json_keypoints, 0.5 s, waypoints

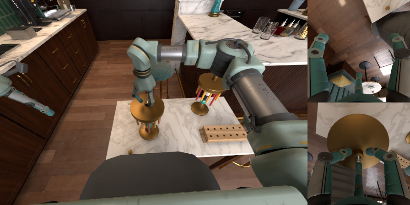R 481 10 331, -5 -4 -100, -2 -100 4, 39, tips 0 -27 146, 23 14 146, -24 14 146. L 334 400 460, 0 0 -100, 0 -100 0, 142, tips 0 82 147, 71 -41 147, -71 -41 147. Base. Camera 103 -2 760, 64 -4 -76, -6 -100 0
{"right": {"points": [486.8, 15.6, 450.9, 481.4, 39.8, 329.8, 480.2, -18.9, 332.4], "thumb": [0.0, -27.2, 146.2], "index": [23.4, 13.6, 146.5], "middle": [-24.3, 13.9, 146.2]}, "left": {"points": [334.3, 400.5, 579.9, 334.2, 319.3, 459.9, 334.1, 481.4, 459.8], "thumb": [0.0, 82.0, 146.6], "index": [71.1, -41.0, 146.5], "middle": [-71.1, -41.0, 146.5]}, "base": [0.0, 0.0, 0.000]}

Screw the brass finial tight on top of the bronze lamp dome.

{"right": {"points": [486.5, 15.2, 503.4, 481.1, 39.7, 382.4, 480.0, -19.5, 384.9], "thumb": [0.0, -27.5, 146.2], "index": [24.5, 13.6, 146.5], "middle": [-24.5, 13.9, 146.2]}, "left": {"points": [333.9, 400.5, 580.0, 333.9, 319.4, 460.1, 333.8, 481.5, 460.0]}, "base": [0.0, 0.1, 0.000]}
